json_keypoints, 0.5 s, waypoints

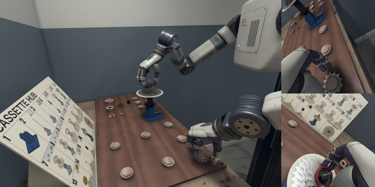R 542 14 1014, 1 -1 -100, 90 43 1, 37, tips 15 19 124, 24 71 125, 6 71 125, -10 41 62, -21 40 56. L 351 290 857, 3 -3 -100, -58 81 -4, 63, tips 15 -7 125, 24 -85 125, 6 -85 126, -9 -40 66, -22 -39 59. Base. Camera 488 693 1210, 13 -93 -34, -99 -13 -5
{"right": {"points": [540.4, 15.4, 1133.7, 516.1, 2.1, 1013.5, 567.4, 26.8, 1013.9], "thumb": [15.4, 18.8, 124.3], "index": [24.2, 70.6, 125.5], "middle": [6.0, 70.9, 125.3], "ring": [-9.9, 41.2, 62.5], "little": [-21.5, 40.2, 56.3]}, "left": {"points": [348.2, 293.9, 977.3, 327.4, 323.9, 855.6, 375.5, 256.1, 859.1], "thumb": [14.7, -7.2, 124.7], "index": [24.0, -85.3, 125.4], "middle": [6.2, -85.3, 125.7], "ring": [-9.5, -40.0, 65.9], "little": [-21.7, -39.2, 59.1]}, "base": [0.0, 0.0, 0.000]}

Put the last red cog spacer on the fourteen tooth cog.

{"right": {"points": [541.3, 19.1, 1127.4, 522.1, 6.2, 1007.8, 560.4, 24.7, 1007.2], "thumb": [15.0, 23.0, 123.7], "index": [23.8, 67.7, 124.9], "middle": [6.0, 68.6, 124.7], "ring": [-10.0, 41.3, 62.4], "little": [-21.2, 40.1, 56.2]}, "left": {"points": [348.3, 293.9, 967.6, 328.0, 323.0, 846.0, 374.9, 257.0, 849.4], "thumb": [14.7, -8.7, 123.7], "index": [23.9, -85.2, 125.4], "middle": [6.1, -84.8, 124.9], "ring": [-10.2, -40.4, 65.9], "little": [-21.5, -39.3, 58.9]}, "base": [0.0, -0.1, 0.000]}
